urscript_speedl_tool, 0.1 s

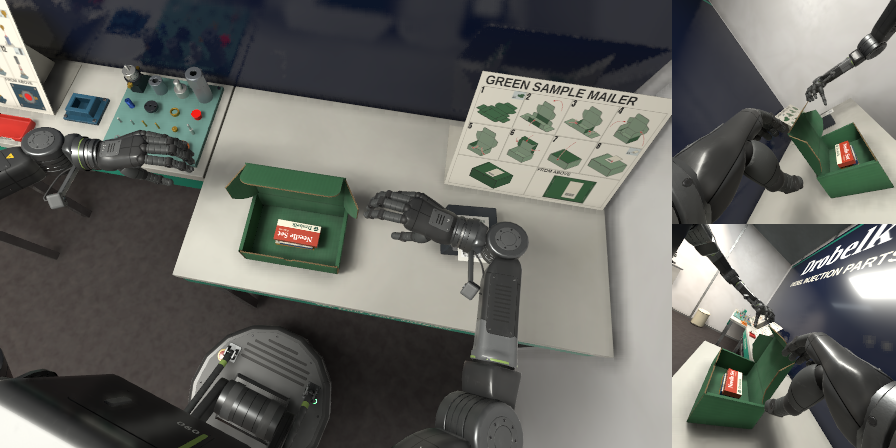R 98 700 249, -65 72 23, -65 -69 31, 75, tips 15 2 124, 21 91 125, 4 92 125, -12 92 122, -27 90 109. L -325 678 351, 69 72 -1, -72 69 -5, 76, tips 14 -1 124, 21 -91 125, 3 -92 125, -12 -92 122, -27 -94 107. Base. Camera 1715, 0 94 34, 100 0 0

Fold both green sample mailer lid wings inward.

speedl(in_tool([-0.154, 0.119, 0.000, 0.00, 0.00, 0.00]), a=5) # right
rq_move(56) # right
set_thumb([0.000, 0.000, 0.000]) # right
set_index([0.000, 0.000, 0.000]) # right
set_middle([0.000, 0.000, 0.000]) # right
set_ring([0.000, 0.000, 0.000]) # right
set_little([0.000, 0.000, 0.000]) # right
speedl(in_tool([-0.008, 0.004, 0.002, 0.00, 0.00, 0.00]), a=5) # left
rq_move(53) # left
set_thumb([0.000, 0.000, 0.000]) # left
set_index([0.000, 0.000, 0.000]) # left
set_middle([0.000, 0.000, 0.000]) # left
set_ring([0.000, 0.000, 0.000]) # left
set_little([0.000, 0.000, 0.000]) # left
set_base([0.000, 0.000, 0.00])
